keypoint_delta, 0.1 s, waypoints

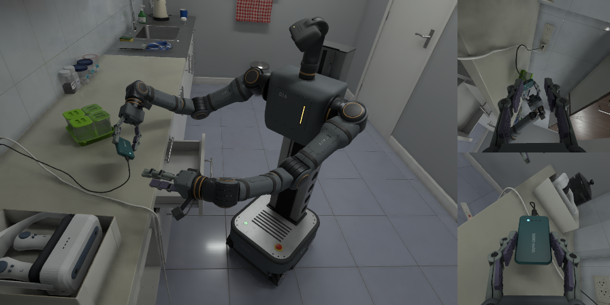R -329 571 779, -1 46 -89, -64 -68 -35, 61. L -187 546 579, -92 18 36, -26 -94 -21, 40. Camera 1537, 4 60 80, 100 -6 0

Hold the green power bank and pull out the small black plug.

R508485481484494493515493497 L485495523501501506505497515
